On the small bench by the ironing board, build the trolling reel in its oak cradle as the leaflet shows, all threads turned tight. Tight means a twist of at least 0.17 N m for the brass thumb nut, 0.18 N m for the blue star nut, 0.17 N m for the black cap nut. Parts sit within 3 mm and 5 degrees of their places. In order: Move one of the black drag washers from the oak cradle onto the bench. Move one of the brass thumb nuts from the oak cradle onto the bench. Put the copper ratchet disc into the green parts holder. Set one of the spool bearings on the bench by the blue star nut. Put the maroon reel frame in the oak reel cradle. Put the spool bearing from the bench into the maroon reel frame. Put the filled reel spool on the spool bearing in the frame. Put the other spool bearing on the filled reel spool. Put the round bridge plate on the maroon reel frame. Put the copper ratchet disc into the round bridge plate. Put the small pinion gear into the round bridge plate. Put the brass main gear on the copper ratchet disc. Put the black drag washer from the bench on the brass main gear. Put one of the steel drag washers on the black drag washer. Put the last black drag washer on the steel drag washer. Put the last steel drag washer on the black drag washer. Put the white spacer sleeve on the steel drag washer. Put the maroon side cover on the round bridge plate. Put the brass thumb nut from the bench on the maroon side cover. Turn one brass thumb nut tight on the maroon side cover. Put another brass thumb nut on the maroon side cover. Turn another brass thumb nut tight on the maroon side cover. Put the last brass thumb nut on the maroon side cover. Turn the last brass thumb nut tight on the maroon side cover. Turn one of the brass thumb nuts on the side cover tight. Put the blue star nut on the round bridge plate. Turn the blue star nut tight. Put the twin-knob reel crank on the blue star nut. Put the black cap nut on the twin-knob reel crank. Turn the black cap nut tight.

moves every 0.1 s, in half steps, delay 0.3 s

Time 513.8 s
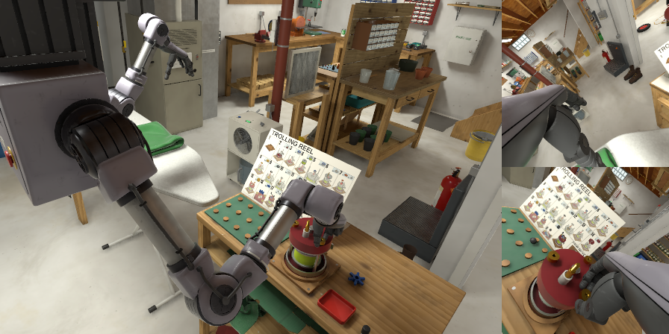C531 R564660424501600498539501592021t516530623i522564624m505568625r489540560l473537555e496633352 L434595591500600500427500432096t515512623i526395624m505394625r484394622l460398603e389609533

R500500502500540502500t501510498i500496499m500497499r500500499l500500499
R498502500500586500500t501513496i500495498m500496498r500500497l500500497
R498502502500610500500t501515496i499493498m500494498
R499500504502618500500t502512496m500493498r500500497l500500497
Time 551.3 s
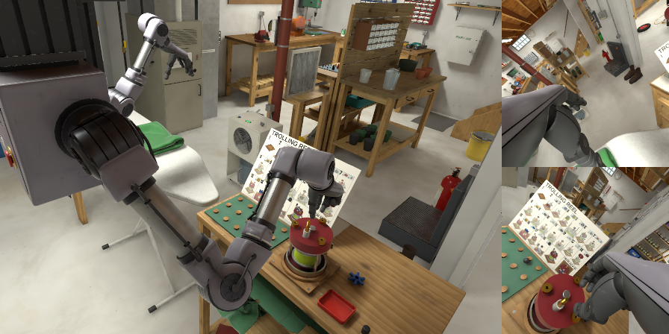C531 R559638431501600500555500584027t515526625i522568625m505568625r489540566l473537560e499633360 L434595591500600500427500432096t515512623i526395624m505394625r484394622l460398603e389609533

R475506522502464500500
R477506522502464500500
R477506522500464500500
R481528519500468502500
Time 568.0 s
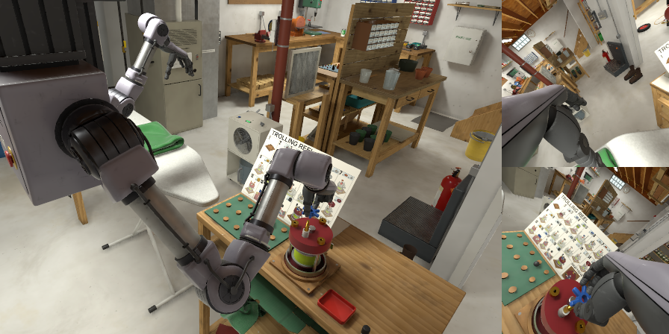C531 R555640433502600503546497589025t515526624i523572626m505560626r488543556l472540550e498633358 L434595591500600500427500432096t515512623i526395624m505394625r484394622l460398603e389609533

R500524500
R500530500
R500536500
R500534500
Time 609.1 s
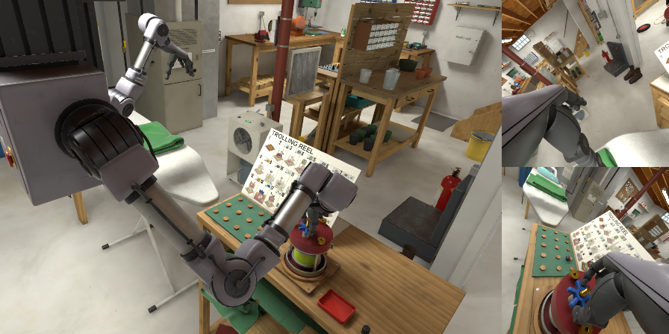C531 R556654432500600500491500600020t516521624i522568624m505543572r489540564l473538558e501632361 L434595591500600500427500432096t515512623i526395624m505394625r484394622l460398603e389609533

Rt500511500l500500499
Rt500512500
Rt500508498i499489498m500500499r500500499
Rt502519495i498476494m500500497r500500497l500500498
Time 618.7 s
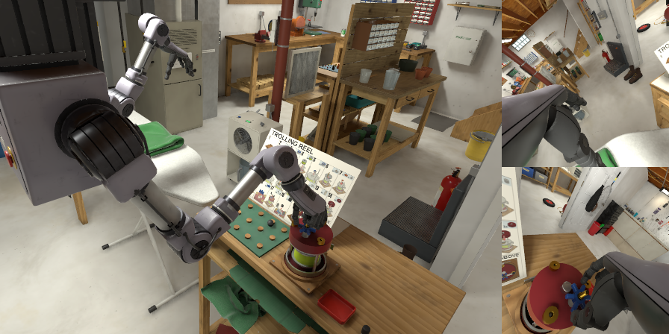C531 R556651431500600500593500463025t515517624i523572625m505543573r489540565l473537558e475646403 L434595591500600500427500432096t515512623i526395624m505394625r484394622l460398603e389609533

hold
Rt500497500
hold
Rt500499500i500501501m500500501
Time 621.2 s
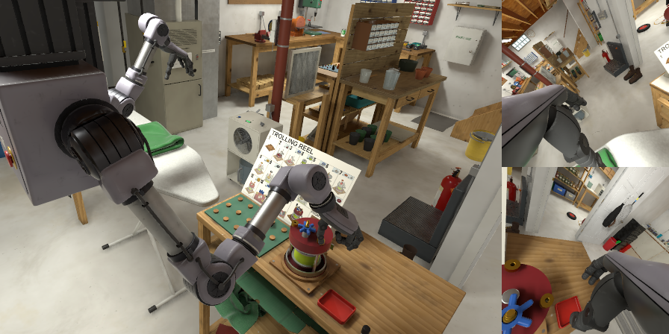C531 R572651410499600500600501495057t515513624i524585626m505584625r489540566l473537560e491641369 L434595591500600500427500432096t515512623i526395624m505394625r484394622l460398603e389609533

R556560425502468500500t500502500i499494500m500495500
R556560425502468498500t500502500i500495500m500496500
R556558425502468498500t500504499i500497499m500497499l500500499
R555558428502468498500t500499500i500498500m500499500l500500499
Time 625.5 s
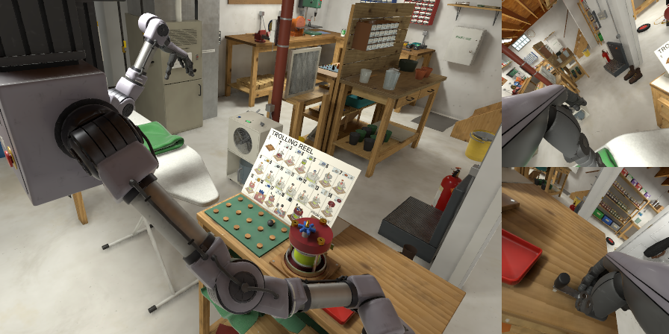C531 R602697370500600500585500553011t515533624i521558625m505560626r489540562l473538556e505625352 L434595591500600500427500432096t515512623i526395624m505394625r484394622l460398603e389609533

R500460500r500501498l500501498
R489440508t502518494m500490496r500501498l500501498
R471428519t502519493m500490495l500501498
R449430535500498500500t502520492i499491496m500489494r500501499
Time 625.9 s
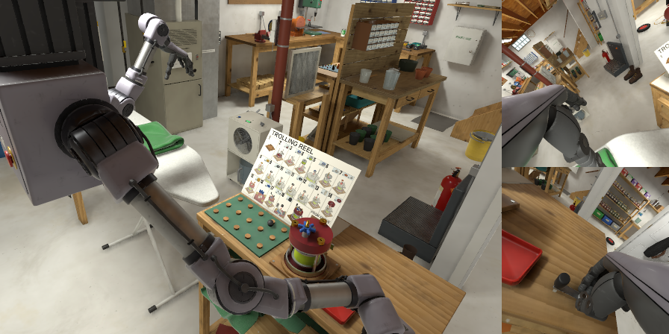C531 R602696370500600500585500553011t515533624i521558625m505559626r488541558l473538554e505625351 L434595591500600500427500432096t515512623i526395624m505394625r484394622l460398603e389609533

R435436548r500501499l500501499
R426440555502498502500t502520493l500501499
R426440555502496502500m500489495
R429440557
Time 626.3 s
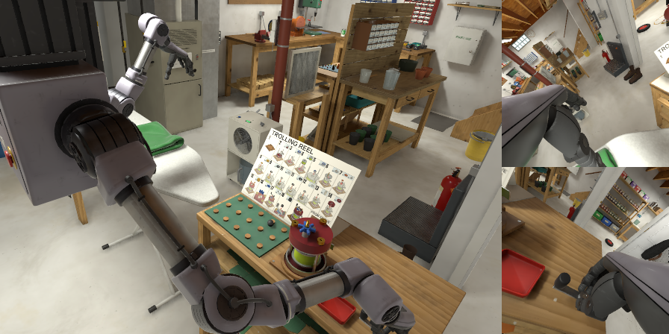C531 R596682374500600499585500553010t515533624i521558625m505560625r488542556l472539551e499621337 L434595591500600500427500432096t515512623i526395624m505394625r484394622l460398603e389609533

R433440560502496502500
R438436565
R444436566500496502500
R449438572
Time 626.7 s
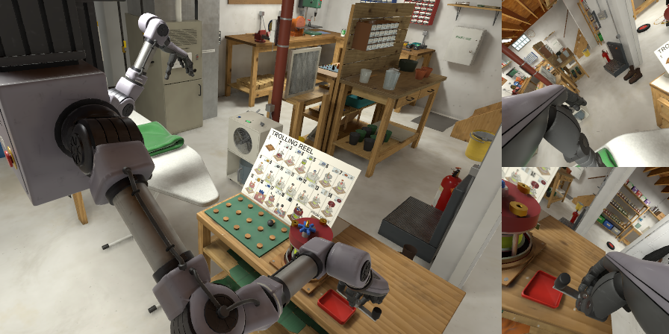C531 R581670385501600500584500555010t515533624i521557625m505559625r488543556l472540551e495611323 L434595591500600500427500432096t515512623i526395624m505394625r484394622l460398603e389609533

R455436579500496500500
R459436582
R464438583500496502500
R470440584500496502500
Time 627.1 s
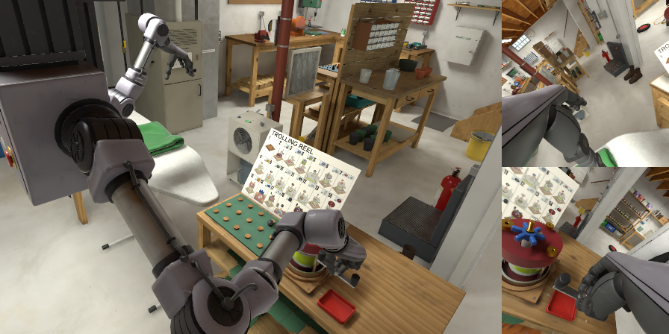C531 R569657399500600500582500557010t515533624i521557625m505559625r488543556l472540551e497607321 L434595591500600500427500432096t515512623i526395624m505394625r484394622l460398603e389609533

R470438588
R472442588500496500500
R472450584
R481488556
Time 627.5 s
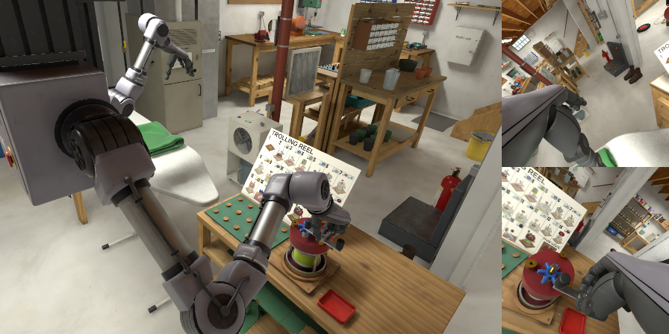C531 R561644416500600501581500559010t515533624i521557625m505559625r488543556l472540550e496628341 L434595591500600500427500432096t515512623i526395624m505394625r484394622l460398603e389610533

R492524526
R499530504
hold
hold
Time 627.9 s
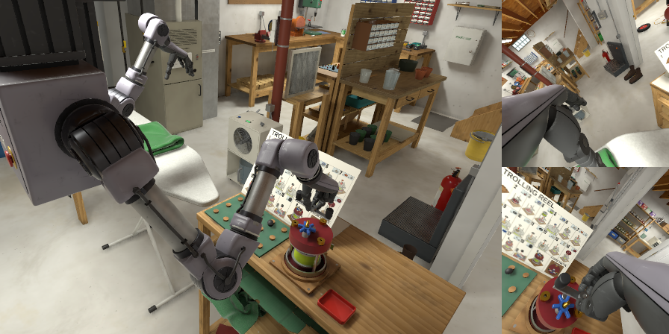C531 R556635432500600501580499560010t515533624i521557625m505559625r488543556l472540550e494640373 L434595591500600500427500432096t515512623i526395624m505394625r484394622l460398603e389610533

hold
hold
hold
hold
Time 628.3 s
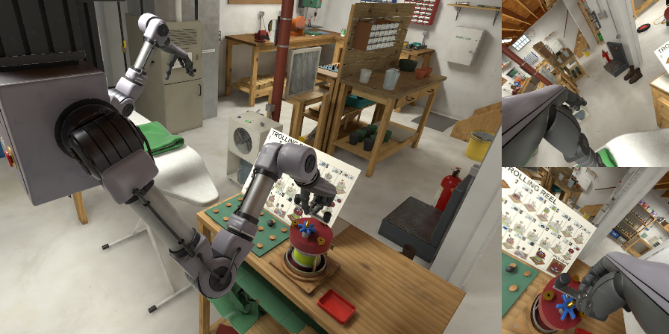C531 R556639432500600501580500560010t515533624i521557625m505559625r488543556l472540550e491642374 L434595591500600500427500432096t515512623i526395624m505394625r484394622l460398603e389609533

R498510500498498500500
R496522501498496498500
R496528501500496498500
R498524498500496498500
R498516498
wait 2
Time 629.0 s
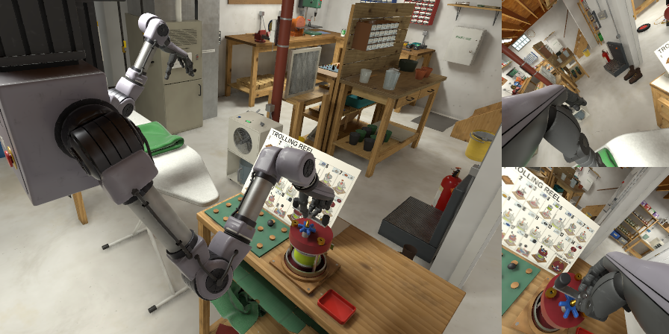C531 R555642433501600500579500562010t515533624i521557625m505559625r488543556l472540550e489643373 L434595591500600500427500432096t515512623i526395624m505394625r484394622l460398603e389609533

hold
R500500500
R502502502
R502506500
R500506500
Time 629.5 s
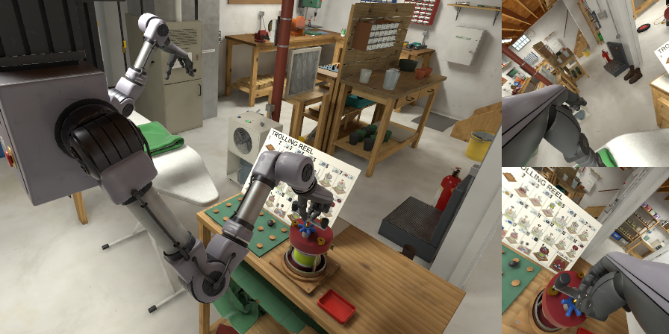C531 R555644432501600499578500563010t515533624i521557625m505559625r488543556l472540550e488644372 L434595591500600500427500432096t515512623i526395624m505394625r484394622l460398603e389609533

R500508500
R500508500502500500500
R500506500
hold
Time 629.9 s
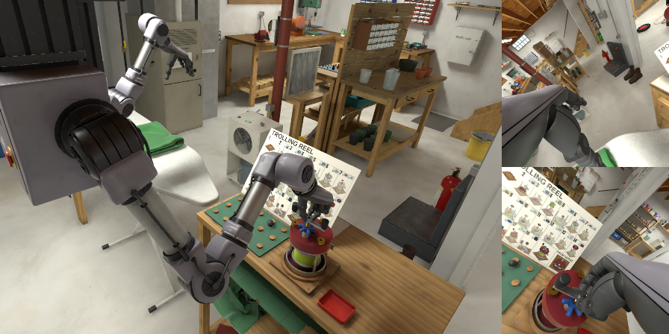C531 R555645432501600499578500563010t515533624i521557625m505559625r488543556l472540550e487644372 L434595591500600500427500432096t515512623i526395624m505394625r484394622l460398603e389609533

hold
hold
R500504500
R500510500
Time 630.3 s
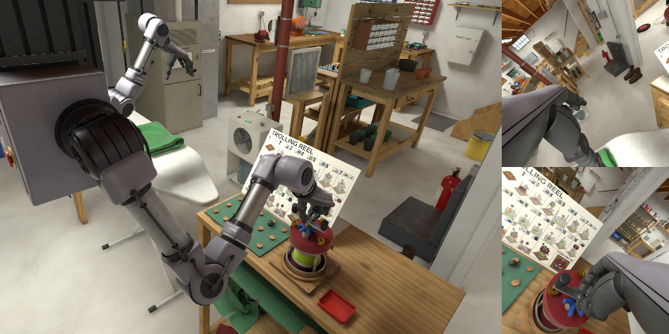C531 R555646432501600500578499563010t515533624i521557625m505559625r488543556l472540550e487644371 L434595591500600500427500432096t515512623i526395624m505394625r484394622l460398603e389609533

R500512500
R500512500
R500508500
R500506500
hold
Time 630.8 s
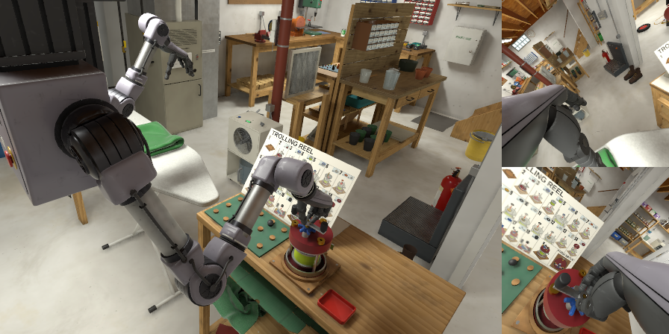C531 R555648432501600500578499562010t515533624i521557625m505559625r488543556l472540550e486645371 L434595591500600500427500432096t515512623i526395624m505394625r484394622l460398603e389609533

R500502500
hold
hold
R500500500500504500500
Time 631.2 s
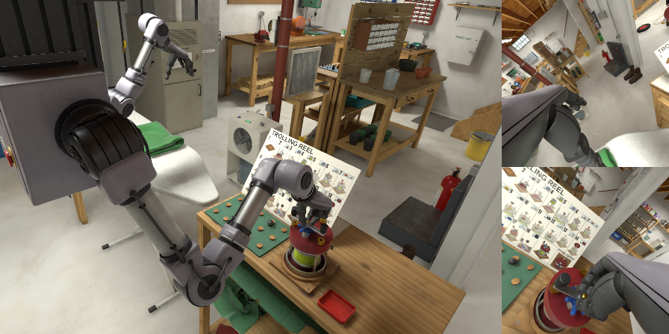C531 R555649432501600500578499563010t515533624i521557625m505559625r488543556l472540550e485645371 L434595591500600500427500432096t515512623i526395624m505394625r484394622l460398603e389609533

R500500500500508500500t501516495i500494498m500491497
Rt500505499i500498500m500497499
R500500500t500499500i500501500m500500499
Rm500501500
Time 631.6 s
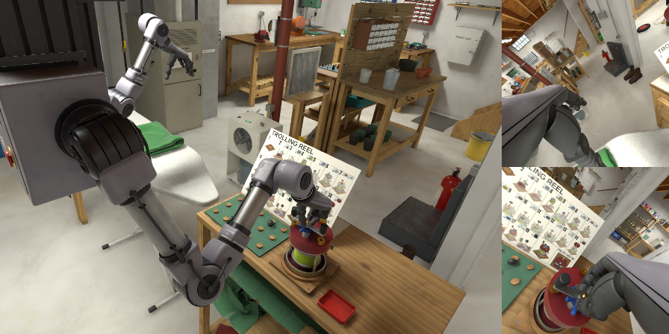C531 R555650432501600500579499561010t515533624i521557625m505559625r488543556l472540550e485645371 L434595591500600500427500432096t515512623i526395624m505394625r484394622l460398603e389609533

hold
Rt500500499i500501500m500501500
Rt500498500i500503500m500503500
Rt500495500i501507500m500506499r500499503l500499503
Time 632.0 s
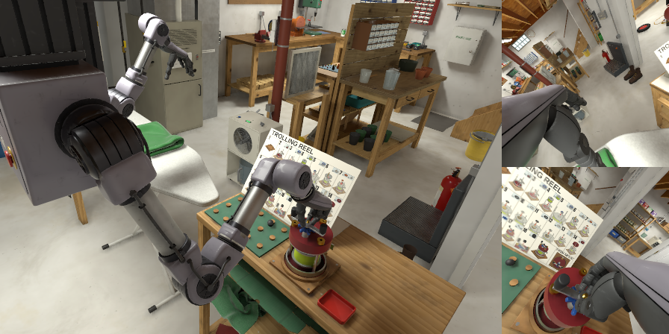C531 R555650432501600500580499560014t515531624i521559625m505561625r488543556l472540550e484645372 L434595591500600500427500432096t515512623i526395624m505394625r484394622l460398603e389609533

Rr500498506l500499504
Rt500498500m500503500r500497507l500499504
Rr500499506l500499505
Rr500500504l500499504
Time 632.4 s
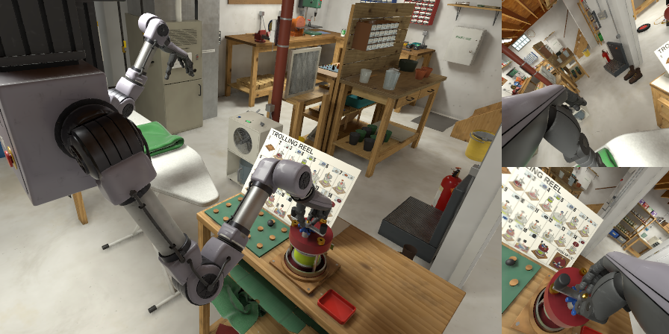C531 R555650432501600500580499560021t515528624i522563625m505565625r488542557l472539552e484646372 L434595591500600500427500432096t515512623i526395624m505394625r484394622l460398603e389609533

Rm500499500r500500503l500499504
hold
hold
R500478500
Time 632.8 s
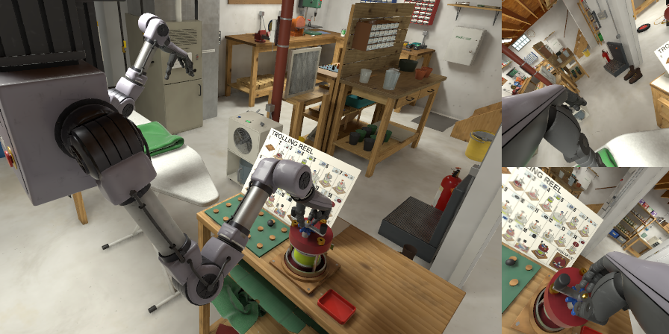C531 R555650432501600500580499560025t515527624i522566625m505567625r489540564l473538558e484646372 L434595591500600500427500432096t515512623i526395624m505394625r484394622l460398603e389609533

R500454500500502500500t500498500i500503500m500503500
R503428506502502500500t500497500
R502418512506504499500
R503442530513510496500
R504484546522518496500
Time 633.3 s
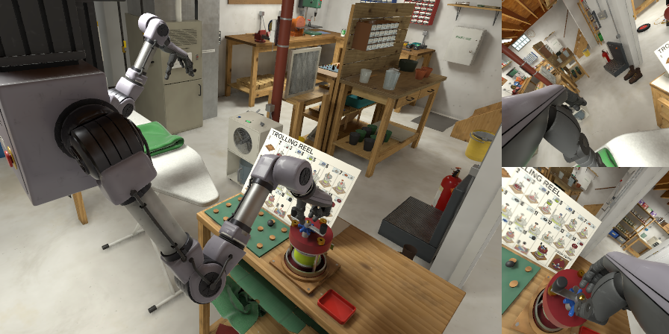C531 R555645432501600500580499559025t515527624i522567625m505567625r489540566l473538559e486644373 L434595591500600500427500432096t515512623i526395624m505394625r484394622l460398603e389609533

R502512557526520496500
R504518556527522493500
R504520556527522493500
R504520558529522493500
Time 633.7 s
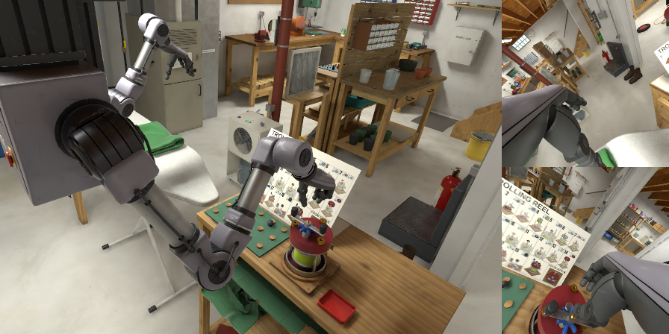C531 R556634438504599509584492553030t515524624i522569625m505569625r489540566l473538559e489643381 L434595591500600500427500432096t515512623i526395624m505394625r484394622l460398603e389610533

R504518558529520493500
R504520556527520493500
R503524554527520493500
R503530552525520494500
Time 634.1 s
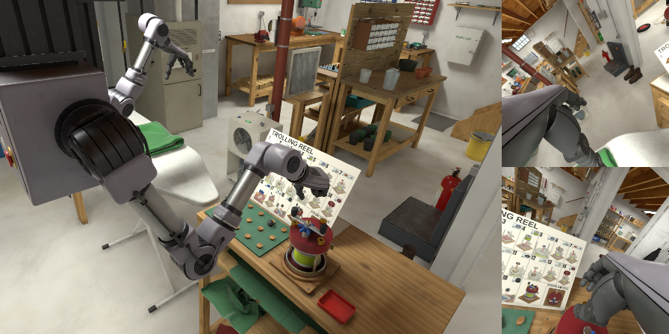C531 R557638451510595528591479536030t515524624i522569625m505569625r489540566l473538559e478648392 L434595591500600500427500432096t515512623i526395624m505394625r484394622l460398603e389609533

R501538532515512495500
R500542514508506497500
R500528500
hold
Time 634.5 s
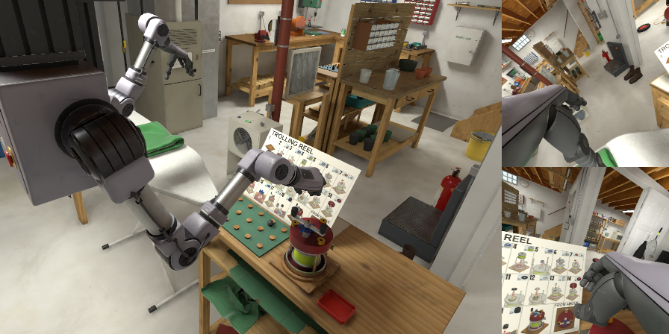C531 R558642463519588543594470518030t515524624i522569625m505569625r489540566l473538559e467650400 L434595591500600500427500432096t515512623i526395624m505394625r484394622l460398603e389609533

R500500500
hold
hold
B497508500
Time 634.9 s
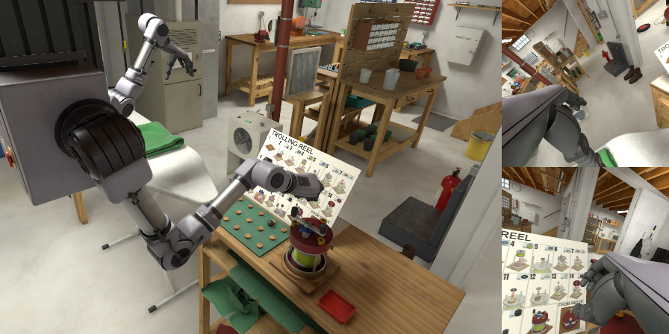C531 R558648465522586546594469515030t515524624i522569625m505569625r489540566l473538559e463651400 L434595591500600500427500432096t515512623i526395624m505394625r484394622l460398603e389609533

B491523500
B485538500
B481547500
B481547501
B484540501
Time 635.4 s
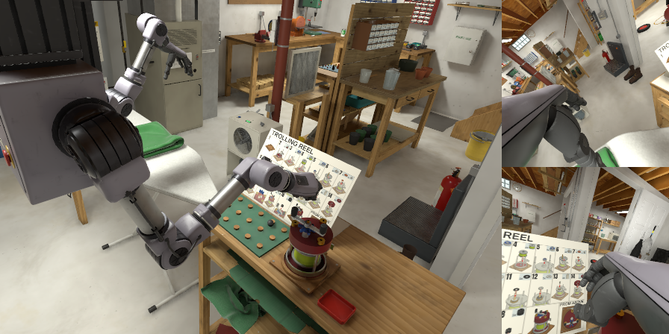C531 R555648466522586546594468515030t515524624i522569625m505569625r489540566l473538559e460651402 L431595592500600500427500432096t515512623i526395624m505394625r484394622l460398603e386609535

B489526500
B496511499
hold
hold
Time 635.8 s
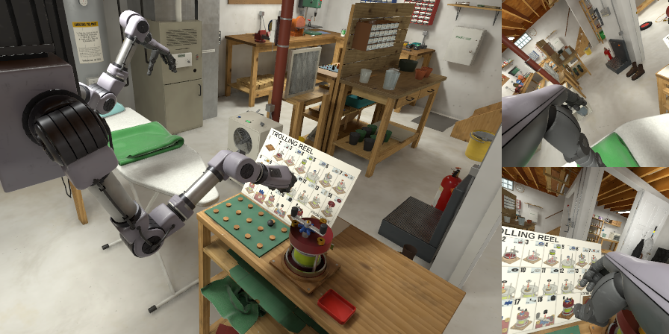C531 R536648476521586546594469515030t515524624i522569625m505569625r489540566l473538559e441651410 L412595601500600500427500431096t515512623i526395624m505394625r484394622l460398603e367609543

hold
hold
hold
R500524500
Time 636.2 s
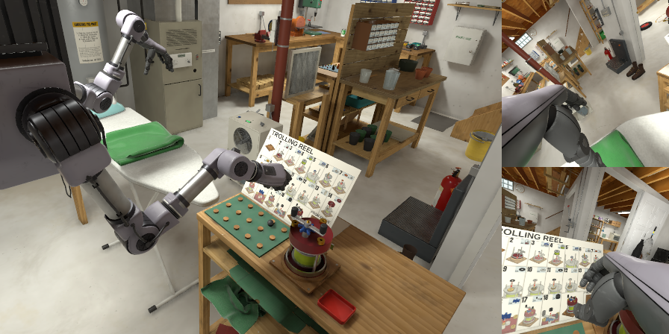C531 R534648476522586546594468515030t515524624i522569625m505569625r489540566l473538559e439651412 L410595602500600500427500432096t515512623i526395624m505394625r484394622l460398603e365609545

R498554502
R498584502
R498602502
R498614500500498500500
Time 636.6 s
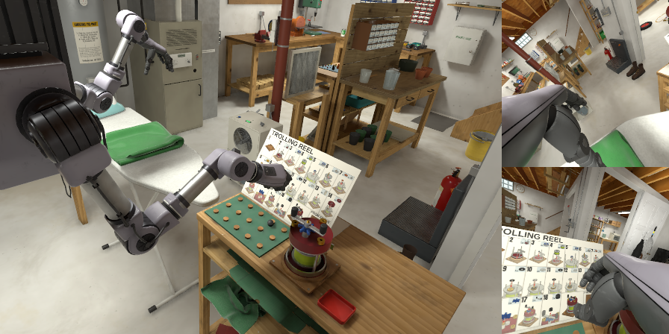C531 R534650476522586546594468515030t515524624i522569625m505569625r489540566l473538559e438651411 L410595602500600500427500432096t515512623i526395624m505394625r484394622l460398603e365609545

R496610503
R498588502
R498566500
R500534500
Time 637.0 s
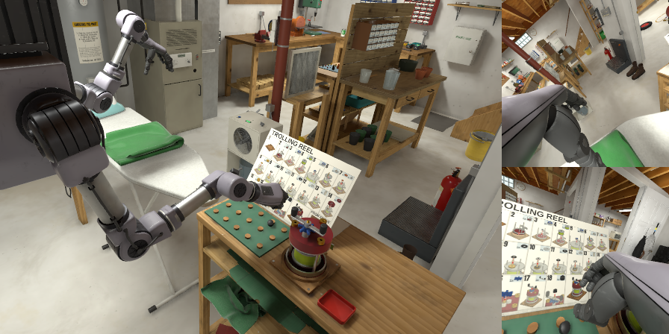C531 R533670477521586546594469516030t515524624i522569625m505569625r489540566l473538559e434653407 L410595602500600500427500432096t515512623i526395624m505394625r484394622l460398603e365609545

R500510500
R500500500
hold
hold
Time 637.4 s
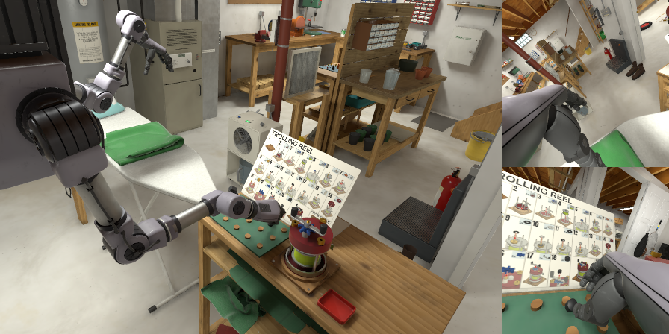C531 R533684477521586546594469516030t515524624i522569625m505569625r489540566l473538559e433653405 L410595602500600500427500432096t515512623i526395624m505394625r484394622l460398603e365609545

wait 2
R503514508500504502500
R506528513501508506500
R507538519503510508500
R507538517503510506500
